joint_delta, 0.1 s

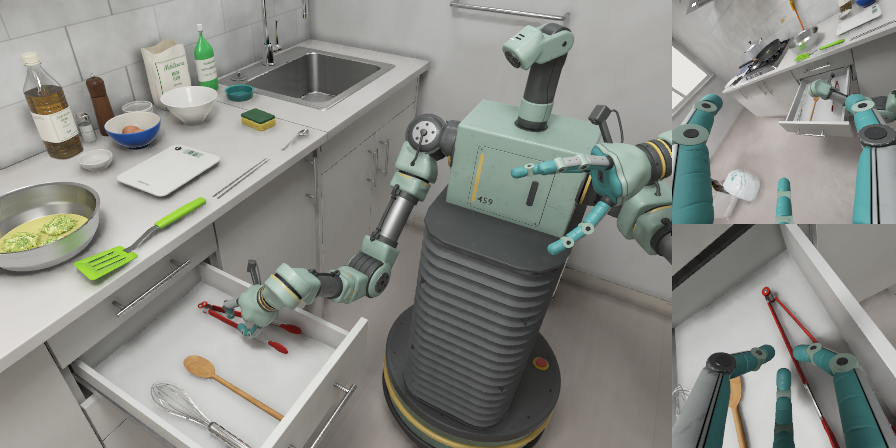R joints 37 3 11 88 82 138 -24, 527 -449 61, 0 -65 -76, -50 66 -56, 25, tips 0 -21 147, 18 10 147, -17 10 146. L joints 84 36 -16 139 -128 111 -87, 381 90 511, 57 -76 -32, -81 -58 -8, 142, tips 0 82 147, 71 -41 147, -71 -41 147. Torso joints 152. Camera 1053 147 905, -68 -43 -60, -53 85 0

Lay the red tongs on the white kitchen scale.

R479519482481556473558501t500500500i500500500m500500500
